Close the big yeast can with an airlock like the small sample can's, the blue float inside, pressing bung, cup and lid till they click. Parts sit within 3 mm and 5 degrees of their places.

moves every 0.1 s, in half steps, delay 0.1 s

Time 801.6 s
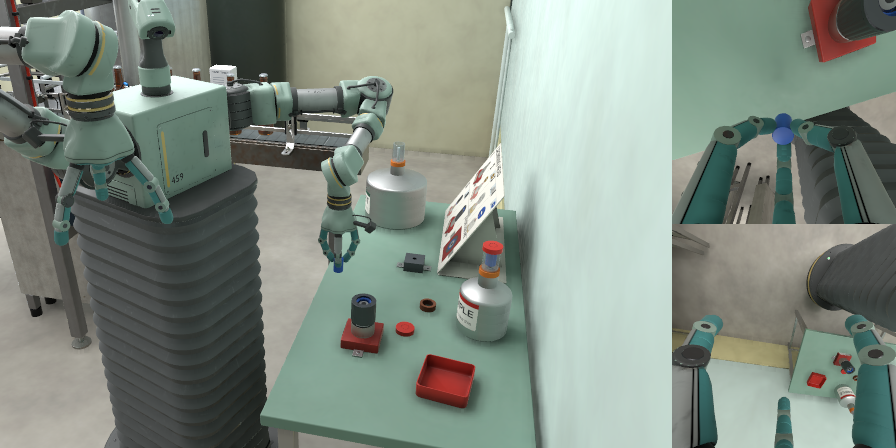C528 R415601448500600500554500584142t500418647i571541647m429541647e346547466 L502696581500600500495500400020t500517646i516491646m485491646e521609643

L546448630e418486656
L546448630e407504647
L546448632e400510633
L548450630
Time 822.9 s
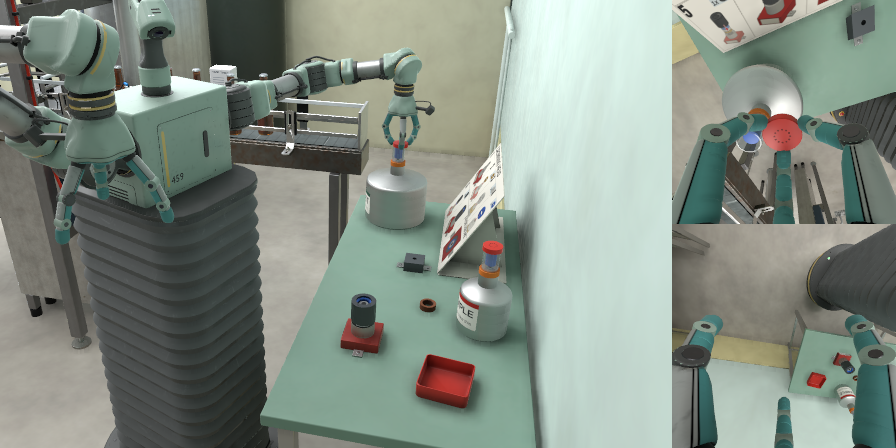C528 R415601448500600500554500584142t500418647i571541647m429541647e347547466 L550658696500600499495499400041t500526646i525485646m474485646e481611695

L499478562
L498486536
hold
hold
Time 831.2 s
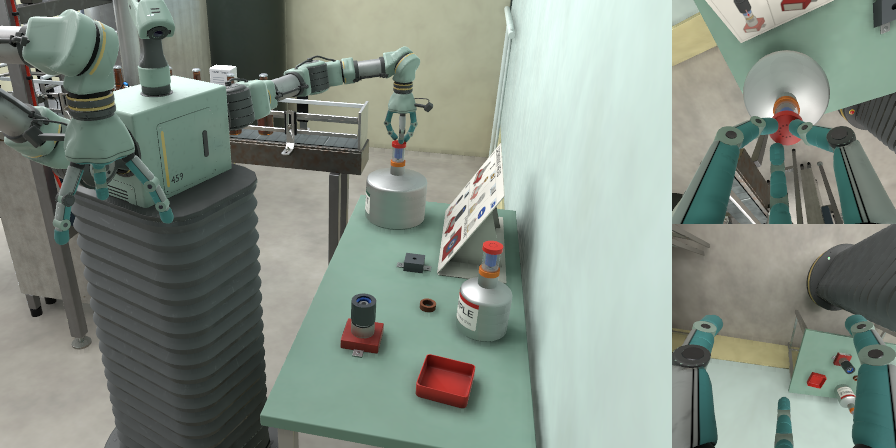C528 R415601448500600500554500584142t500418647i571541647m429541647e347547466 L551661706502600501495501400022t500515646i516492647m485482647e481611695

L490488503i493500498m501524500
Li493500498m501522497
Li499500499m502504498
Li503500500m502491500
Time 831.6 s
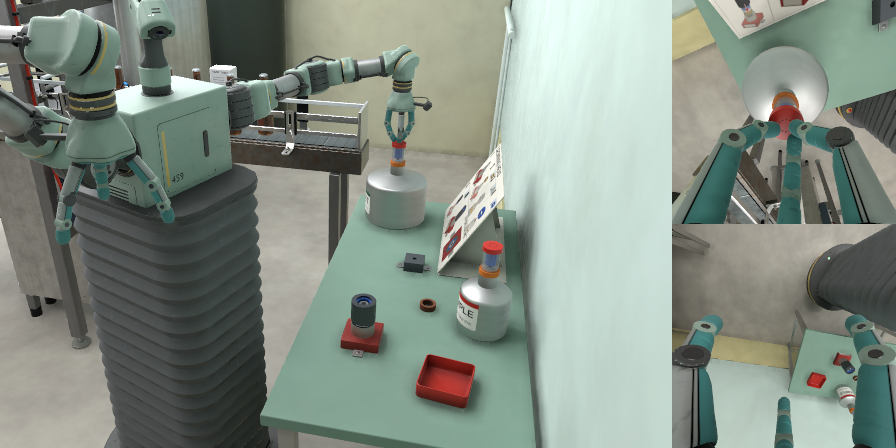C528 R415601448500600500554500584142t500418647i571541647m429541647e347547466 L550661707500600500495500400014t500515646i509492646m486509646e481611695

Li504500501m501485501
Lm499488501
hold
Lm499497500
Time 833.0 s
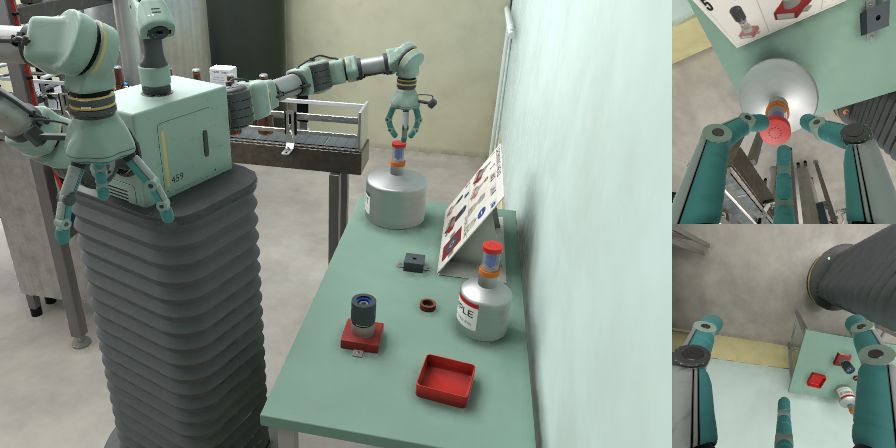C528 R415601448500600500554500584142t500418647i571541647m429541647e347547466 L553656699500600500495500400048t500533647i527484647m473484647e483610694

L547484378i507496500
L543486391
L534488408
L520492440
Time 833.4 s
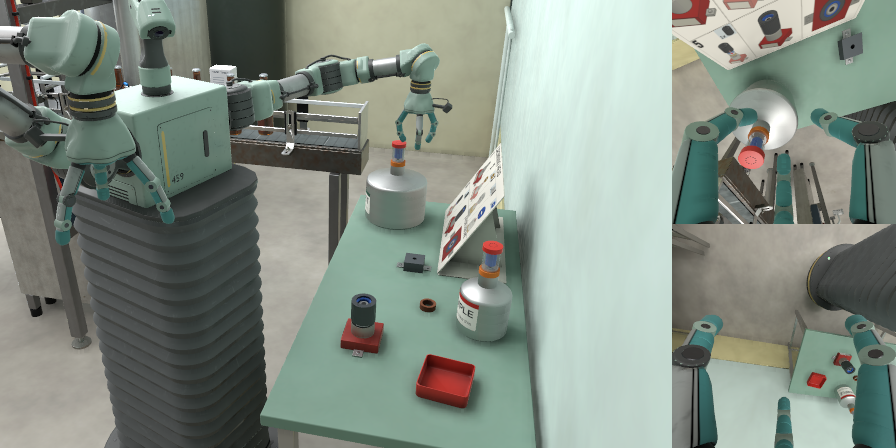C528 R415601448500600500554500584142t500418647i571541647m429541647e347547466 L561654680500600500495500400069t500543647i537479647m463479646e491609688

hold
hold
L498496498
hold
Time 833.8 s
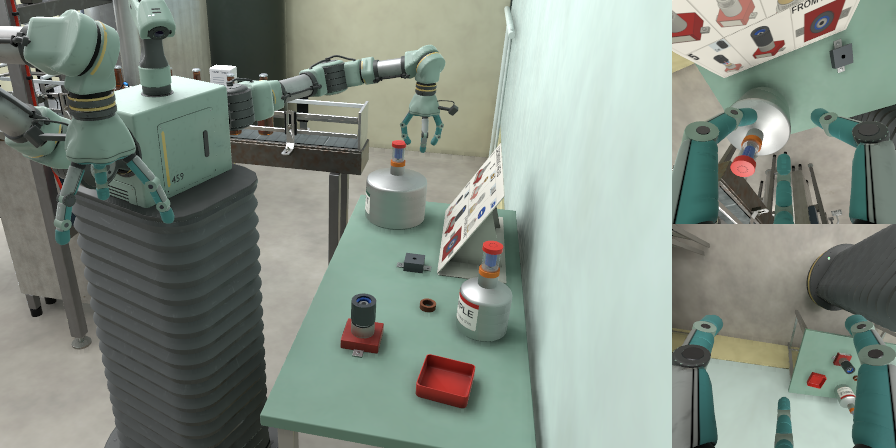C528 R415601448500600500554500584142t500418647i571541647m429541647e347547466 L563654675500600500495500400070t500543647i537479647m463478646e494608685

hold
hold
hold
hold
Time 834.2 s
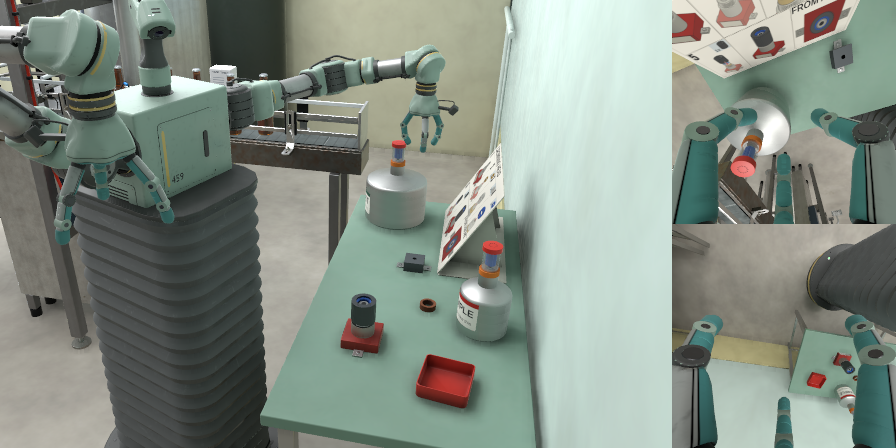C528 R415601448500600500554500584142t500418647i571541647m429541647e347547466 L563654675500600500495500400070t500543647i537479647m463478646e495608685

hold
hold
hold
hold
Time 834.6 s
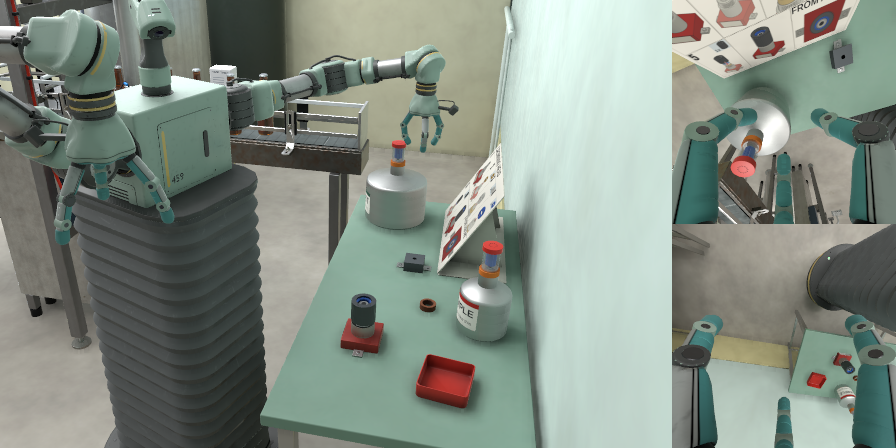C528 R415601448500600500554500584142t500418647i571541647m429541647e347547466 L563654675500600500495500400070t500543647i537479647m463478646e495608685

done
